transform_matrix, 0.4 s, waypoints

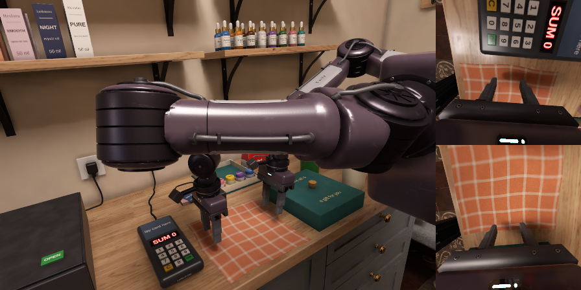R 390 121 51, 0 14 -99, 100 0 0, 50. L 392 333 50, 0 0 -100, 100 0 0, 50. Base. Camera -105 563 478, 83 -45 -32, -50 -86 -8
right matrix: 0.002 1.000 0.001 0.390 0.990 -0.002 0.141 0.121 0.141 0.001 -0.990 0.051; gripper: 0.050
left matrix: 0.000 1.000 0.004 0.392 1.000 0.000 0.003 0.333 0.003 0.004 -1.000 0.050; gripper: 0.050
base: 0.000 0.000 0.000

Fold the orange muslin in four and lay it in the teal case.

right matrix: 0.003 1.000 0.001 0.391 0.990 -0.003 0.142 0.120 0.142 0.001 -0.990 0.014
left matrix: 0.000 1.000 0.004 0.392 1.000 0.000 0.002 0.332 0.002 0.004 -1.000 0.012
